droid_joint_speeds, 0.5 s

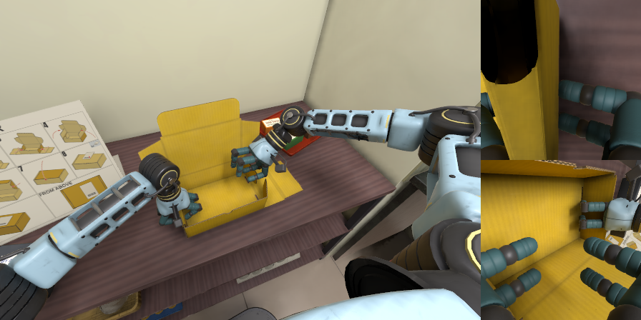R joints 86 68 -105 98 -42 54 97, 464 -187 101, 1 75 -66, 1 66 75, 40, tips 19 -28 113, 19 28 112, -19 28 113, -19 -29 113. L joints 57 13 -73 82 -123 93 153, 463 9 1, 0 0 -100, 2 100 0, 4, tips 19 3 107, 19 -17 107, -19 -17 107, -19 3 106. Torso joints 675. Base. Camera 126 -35 574, 61 -28 -74, -42 -91 0

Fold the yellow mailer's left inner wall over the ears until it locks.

[0.00, 0.00, 0.00, -0.01, 0.00, 0.00, 0.00, 0.64, 0.000, 0.000, 0.000, 0.000, 0.000, 0.000, 0.000, 0.000, 0.000, 0.000, 0.000, 0.000, -0.03, -0.02, -0.03, -0.06, -0.03, -0.06, -0.02, 1.00, 0.000, 0.002, 0.003, 0.000, -0.006, 0.005, 0.000, -0.006, 0.005, 0.000, 0.006, 0.005, 0.000, 0.000, 0.000, 0.000]
